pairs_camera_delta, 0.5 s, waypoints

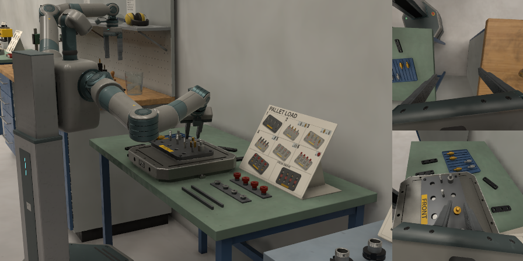R -16 19 2271, -11 59 80, 99 -4 16, 36. L -460 -410 2966, 0 97 24, -63 -18 75, 128. Base. Camera 703, 0 -97 -24

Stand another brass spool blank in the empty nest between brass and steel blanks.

R: position x=-35 y=-60 z=+81 rotation rx=-19.1 ry=+13.9 rz=+2.7 | L: position x=+0 y=+0 z=+1 rotation rx=+0.0 ry=+0.0 rz=-0.1 | base forward=+0 left=+0 turn_left=+0.0
